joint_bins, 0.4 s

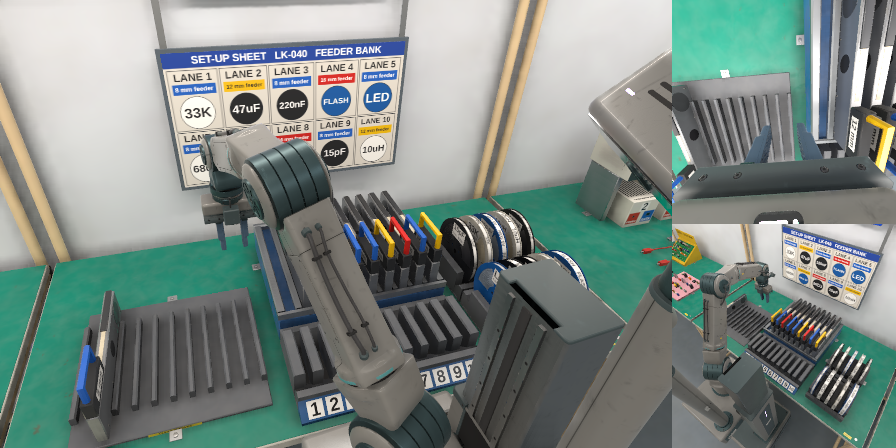R joints 61 31 -21 85 11 66 9, 200 -536 195, 0 0 -100, -100 5 0, 36. Torso joints 493. Base. Camera 283 298 827, -30 -76 -58, -94 35 3

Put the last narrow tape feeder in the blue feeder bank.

103 134 139 131 124 118 164 83 128 128 128 128
